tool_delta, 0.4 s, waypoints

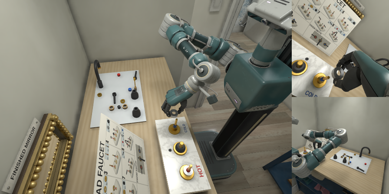R 111 537 397, 0 100 1, -99 0 -15, 30, tips 15 23 125, 24 68 125, 6 67 125, -10 43 56, -22 42 51. Base. Camera 717, -2 74 68, 100 2 0

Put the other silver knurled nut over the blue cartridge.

R512485523499505500485t502512497i498492498m500495498r500500500l501499500
